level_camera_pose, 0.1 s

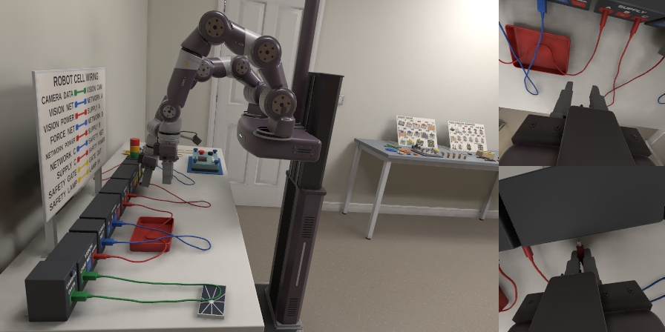R -353 472 1163, -17 98 -3, -14 0 99, 11. L -226 372 978, 0 100 0, -15 0 99, 35. Base. Camera 1322, 3 29 96, 99 -12 0
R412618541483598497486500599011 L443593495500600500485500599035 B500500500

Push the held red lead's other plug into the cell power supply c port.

R411619540483598497486500599000
